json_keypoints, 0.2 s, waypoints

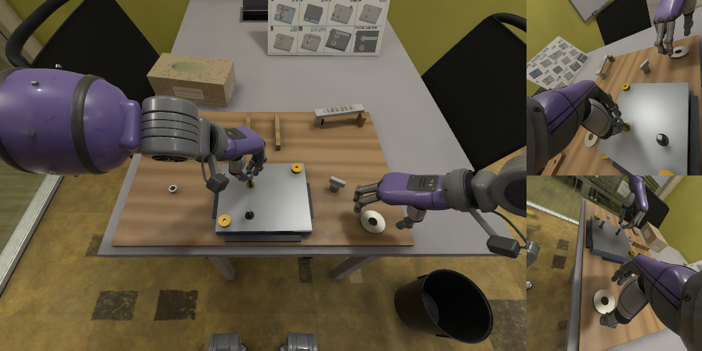R 358 -239 797, 0 0 -100, 50 87 0, 70, tips 15 5 124, 24 89 126, 7 89 125, -10 40 66. L 438 32 832, 0 0 -100, -71 70 -1, 10, tips 16 -34 124, 24 -59 125, 6 -57 125, -10 -42 56. Base. Head 0 58. Camera 171 0 1246, 53 0 -85, 0 -100 0
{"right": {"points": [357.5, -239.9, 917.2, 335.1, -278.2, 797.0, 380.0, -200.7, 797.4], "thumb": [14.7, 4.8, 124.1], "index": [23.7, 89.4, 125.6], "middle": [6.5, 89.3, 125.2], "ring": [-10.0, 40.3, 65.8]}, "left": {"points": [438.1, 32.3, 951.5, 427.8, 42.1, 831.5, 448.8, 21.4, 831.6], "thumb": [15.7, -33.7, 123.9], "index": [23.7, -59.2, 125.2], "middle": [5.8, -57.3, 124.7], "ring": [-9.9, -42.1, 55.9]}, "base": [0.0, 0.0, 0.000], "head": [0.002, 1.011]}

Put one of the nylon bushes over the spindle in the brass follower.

{"right": {"points": [357.4, -239.7, 917.3, 335.0, -278.1, 797.1, 380.0, -200.4, 797.5], "thumb": [14.8, 4.7, 124.1], "index": [23.7, 89.6, 125.6], "middle": [6.5, 89.2, 125.2], "ring": [-10.0, 40.3, 65.6]}, "left": {"points": [437.1, 33.2, 948.5, 430.2, 38.6, 828.4, 444.5, 24.6, 828.7], "thumb": [16.5, -45.7, 120.1], "index": [22.4, -53.0, 123.1], "middle": [5.6, -51.7, 122.1], "ring": [-9.8, -42.1, 55.8]}, "base": [0.0, -0.1, -0.001]}
